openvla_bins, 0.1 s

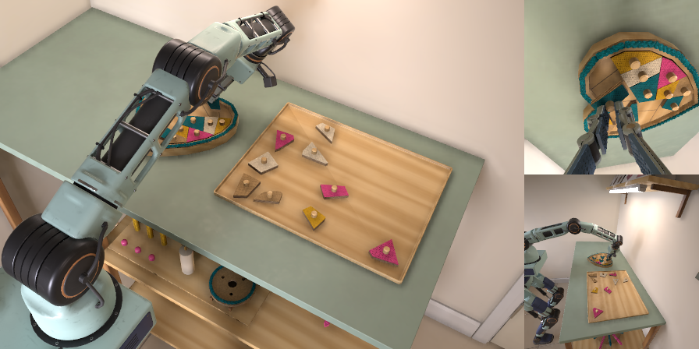R -125 -212 1359, -55 41 73, -31 71 -63, 12. Base. Camera 974, 4 -66 -75

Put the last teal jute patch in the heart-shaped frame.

127 129 130 128 128 128 0 128 128 128
